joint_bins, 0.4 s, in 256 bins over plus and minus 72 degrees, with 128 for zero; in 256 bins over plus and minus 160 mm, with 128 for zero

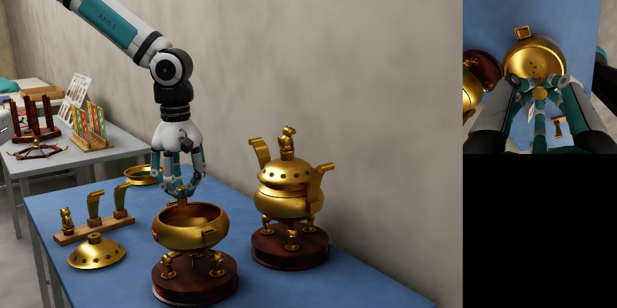R joints 17 39 91 0 50 -155, 621 -168 228, -1 0 -100, -75 66 1, 24, tips 0 -20 146, 19 -6 146, 12 17 146, -12 16 146, -19 -6 146. Torso joints 777. Base. Camera 674 -1169 587, 5 96 -28, 100 -7 -6

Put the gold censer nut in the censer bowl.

128 140 123 128 121 120 15 128 128 128 128 128 128 128 128 128 128 128 128 128 128 128 128 128 128 128
